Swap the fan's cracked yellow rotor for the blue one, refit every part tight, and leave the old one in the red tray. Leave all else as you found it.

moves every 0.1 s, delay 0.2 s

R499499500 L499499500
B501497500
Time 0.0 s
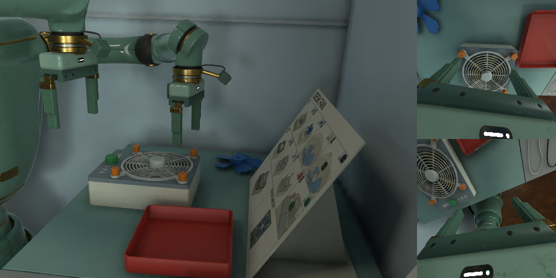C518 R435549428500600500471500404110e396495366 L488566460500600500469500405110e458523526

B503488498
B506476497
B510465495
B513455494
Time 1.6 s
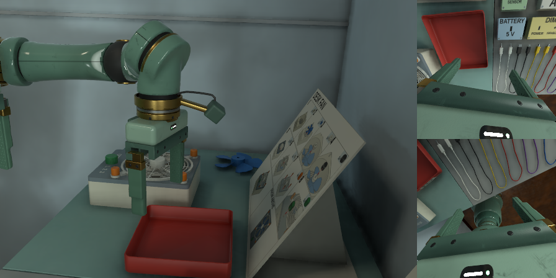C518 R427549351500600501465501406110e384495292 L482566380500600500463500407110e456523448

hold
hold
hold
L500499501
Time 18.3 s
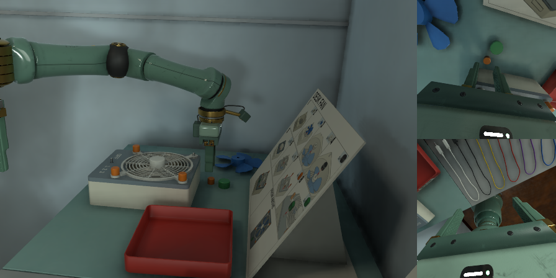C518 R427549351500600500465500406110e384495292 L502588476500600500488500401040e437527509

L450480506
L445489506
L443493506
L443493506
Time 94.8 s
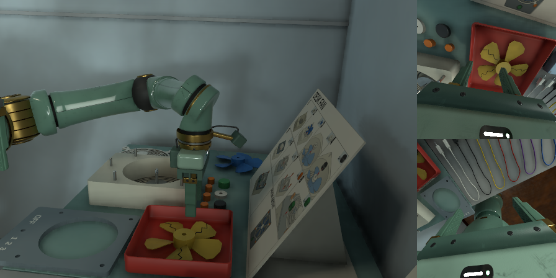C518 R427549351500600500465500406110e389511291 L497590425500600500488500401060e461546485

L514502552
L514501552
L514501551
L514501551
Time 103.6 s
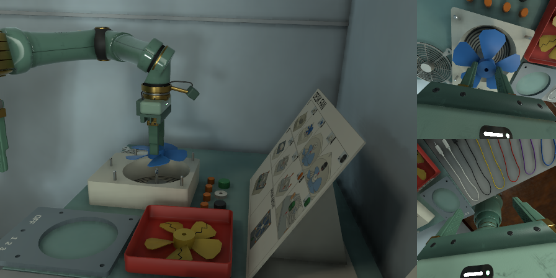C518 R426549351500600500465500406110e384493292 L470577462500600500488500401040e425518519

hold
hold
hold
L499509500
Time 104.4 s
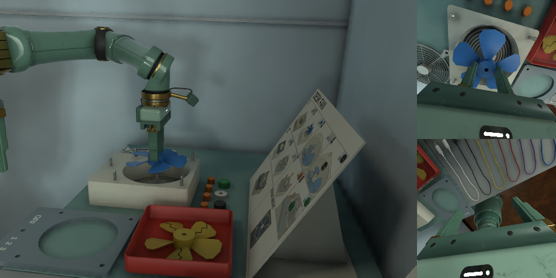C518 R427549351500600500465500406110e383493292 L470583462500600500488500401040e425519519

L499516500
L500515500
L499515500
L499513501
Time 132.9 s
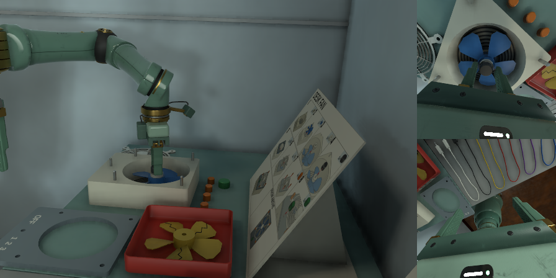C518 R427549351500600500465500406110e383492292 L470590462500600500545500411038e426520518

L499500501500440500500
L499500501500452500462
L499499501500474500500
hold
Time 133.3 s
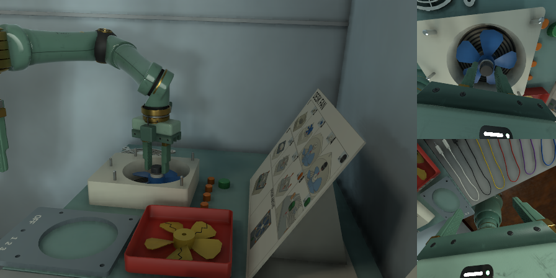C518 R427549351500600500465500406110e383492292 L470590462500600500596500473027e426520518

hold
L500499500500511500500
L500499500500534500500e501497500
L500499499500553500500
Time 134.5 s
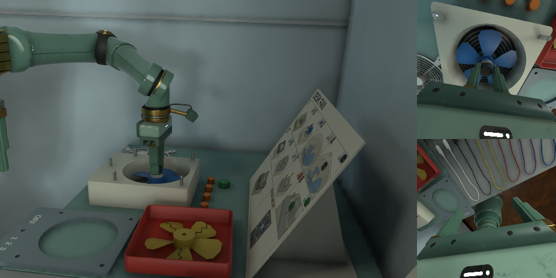C518 R427549351500600500465500406110e383492292 L470590462500600500461500408026e426522518

L497499499501561500500
L497499500501560500500
L497499500501560500500
L497499501501560500500
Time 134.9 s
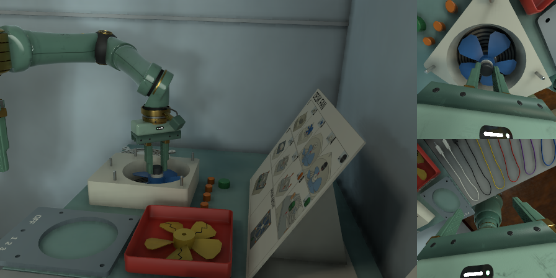C518 R427549351500600500465500406110e383492292 L470590462500600499404500472026e426522518

L497499501501560500500
L497499501501560500500
L497499501501560500500
L498499502501560500500
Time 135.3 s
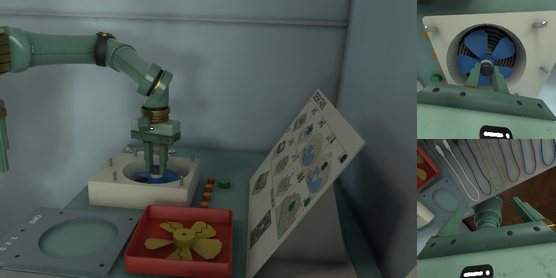C518 R427549351500600500465500406110e383492292 L470590462500600500418500557026e425523519

L498499502501560500500e499498501
L498499502501560500500
L499499502501560500500
L499499502501561500500
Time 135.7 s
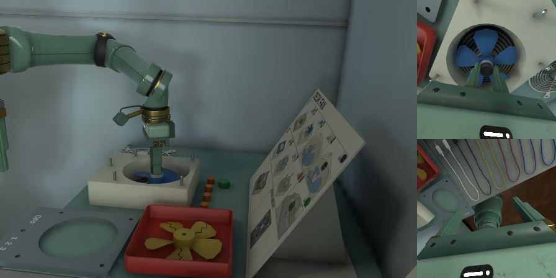C518 R427549351500600500465500406110e383492292 L469590462500600500491500600026e425523519

L499499502501560500500
L500499502501560500500
L500499502501560500500
L500499501501549500500
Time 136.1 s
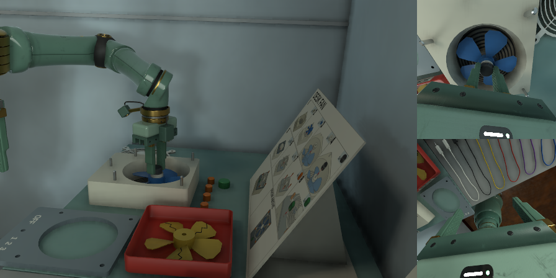C518 R427549351500600500465500406110e383492292 L470591462500600499572500570026e425524519

L500499501501526500500
hold
hold
hold
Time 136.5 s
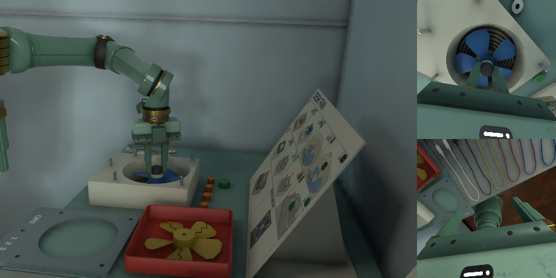C518 R427549351500600500465500406110e383492292 L470591462500600499595500531026e425525519

hold
L499499501501500499512
hold
hold
hold
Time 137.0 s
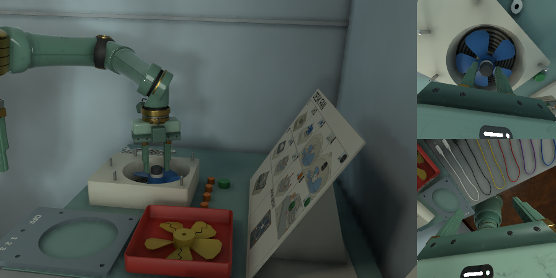C518 R427549351500600500465500406110e383492292 L470590463500600500595500531038e424525519

L500499500500489500500
L499499500500467500500
L499500500500449500500e501494500
L498500499499442500500
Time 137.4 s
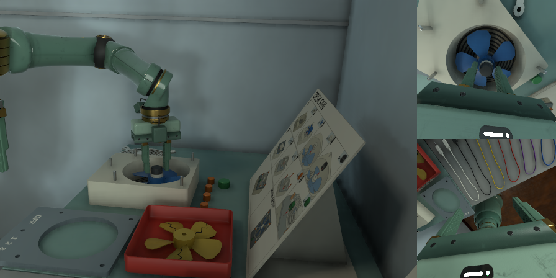C518 R427549351500600500465500406110e383492292 L469590463500600500581500559038e425524519

L499499499499441500500
L498499500500440500500
L499499500500441500500
L499500499500441500500
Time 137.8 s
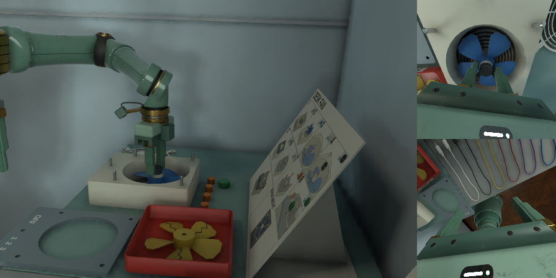C518 R427549351500600500465500406110e383492292 L469590462500600500517500599038e425523519

L499500499500441500500
L500499499500441500500
L500499499500441500500
L500500499500441500500
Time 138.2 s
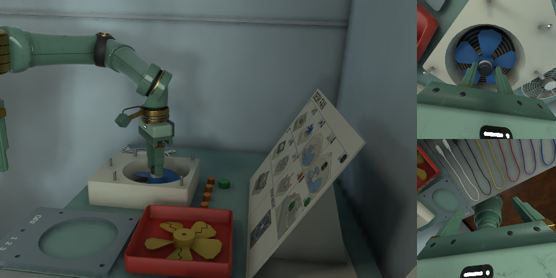C518 R427549351500600500465500406110e383492292 L469590462500600500436500577038e425523519

L500500499500441500500e502495499
L500499499500441500500
L500499499500452499462
L500500500500475500500
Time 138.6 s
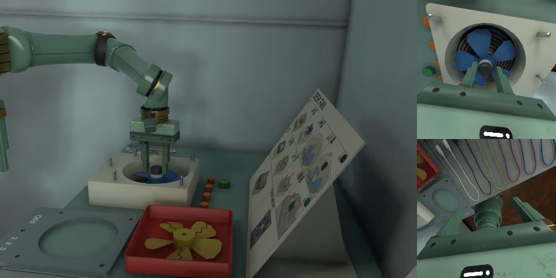C518 R427549351500600500465500406110e383492292 L469590462500600500400500500038e426522519

L500499500500492500500
L499499500
L499499500500510500500
L499499500500530500500
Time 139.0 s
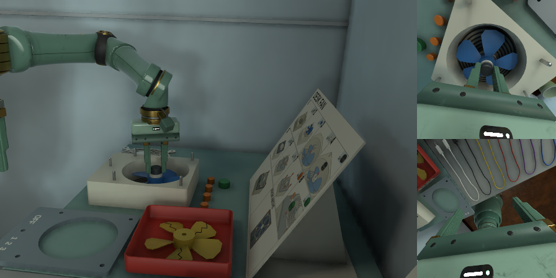C518 R427549351500600500465500406110e383492292 L470590462501600500403501477026e426522518

L498499501500546501500
L498499501500552501500
L499499501501552500500
L499499501501552500500
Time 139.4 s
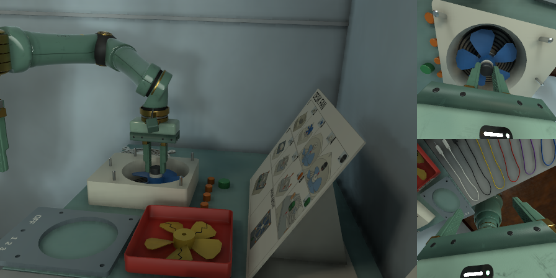C518 R427549351500600500465500406110e383492292 L469591462500600500406500534026e425523519

L499499502501552500500
L499499502501552500500
L499499502501552500500e500497500
L500499502501552500500
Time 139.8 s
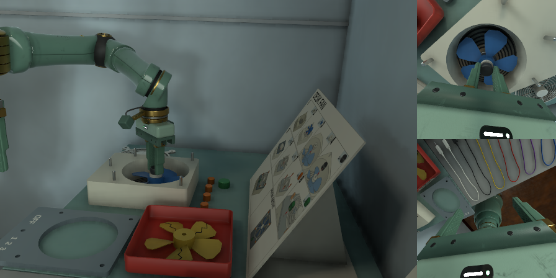C518 R427549351500600500465500406110e383492292 L469591462500600499456501590026e425523519

L500499502501552500500
L500499502501553500500
L500499502501543500500
L500499502501524500500
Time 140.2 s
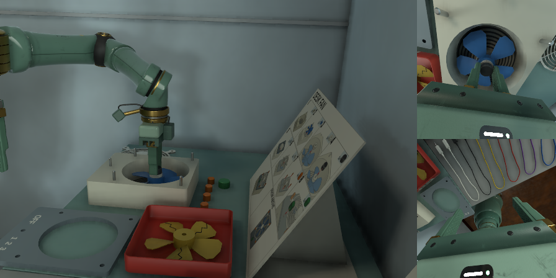C518 R427549351500600500465500406110e383492292 L469591462500600499530501595027e425523519

hold
hold
L500500500500500500500
hold
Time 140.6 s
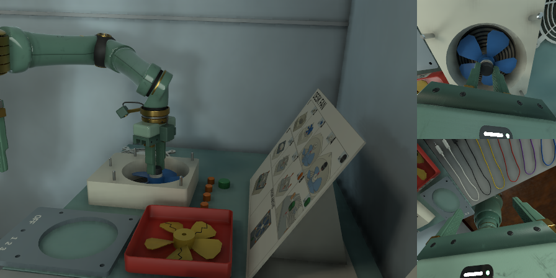C518 R427549351500600500465500406110e383492292 L469591462500600500548500588027e425523519

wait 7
L500500500500500500513
hold
hold
hold
hold
hold
L499499500
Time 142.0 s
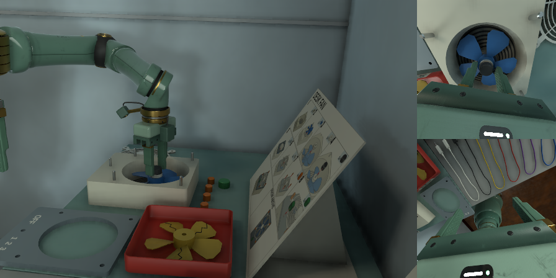C518 R427549351500600500465500406110e383492292 L469591462500600500548500588040e425524519

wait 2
L499487501500501500500
L499473501500498500500
L496460496500479499500
L492457489500459500503
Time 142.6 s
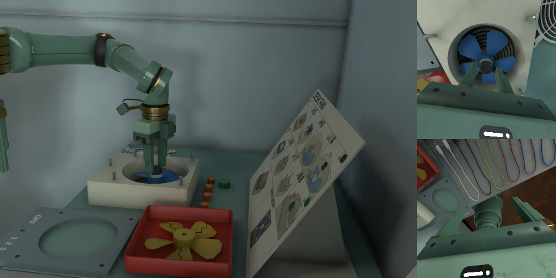C518 R427549351500600500465500406110e383492292 L469583462500600499544500590040e424522519

L482474475500449500500
L472496462500446501500
L467510457500446501500e520496483
L467514456500447501500
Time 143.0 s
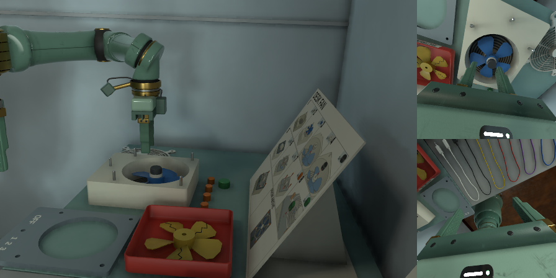C518 R427549351500600500465500406110e383492292 L462575453501600500482500598043e427520517

L467516456500447500500
L468520458500446500500
L475528466499446500500
L482534476499447500500
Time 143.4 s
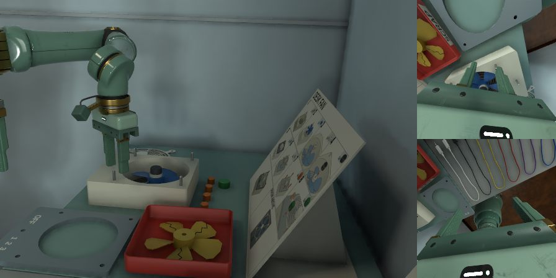C518 R427549351500600500465500406110e383492292 L448582435501600501417500557043e438519506

L488531485499447500500
L493524492499446500500
L496513496499447500500
L498504499499447500500e501495498
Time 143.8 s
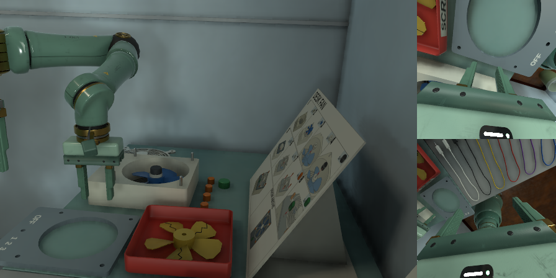C518 R427549351500600500465500406110e383492292 L442594428501600501402501481043e443522498

L500499500499447500500
L500499500499447500500
L499500500499447500500
L500500500500450500500
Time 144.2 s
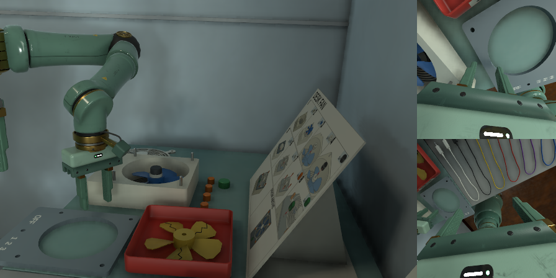C518 R427549351500600500465500406110e383492292 L442596427500600500443500418043e444521497

L500499500500468500500
hold
hold
hold
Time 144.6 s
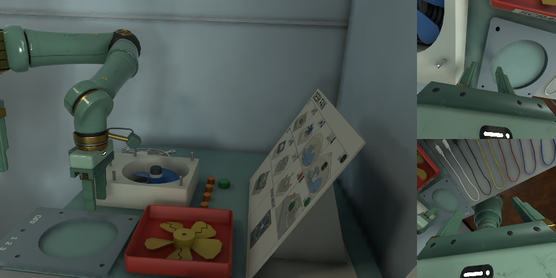C518 R427549351500600500465500406110e383492292 L442595427500600500488500401043e444520497

hold
L499509501500499500500
L498517501500498500500
L499517501
L499513501
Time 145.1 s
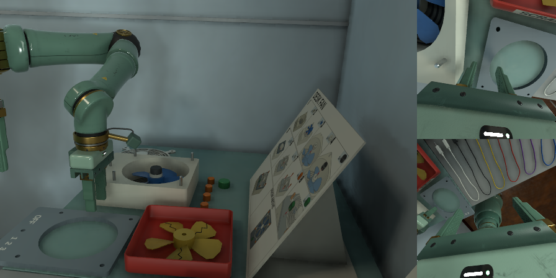C518 R427549351500600500465500406110e383492292 L442599427500600500490500401043e444522497

L499509500
L499505500
L500502500
hold
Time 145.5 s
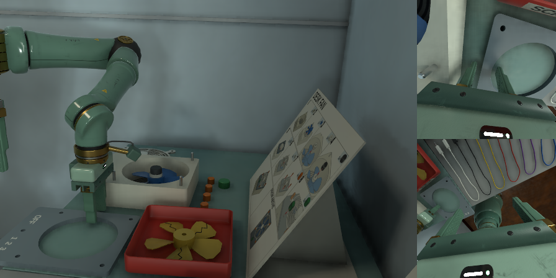C518 R427549351500600500465500406110e383492292 L442603428500600500490500401043e444524496

hold
L500499500500500500460
L500500500500500500460
L500500500500500500469
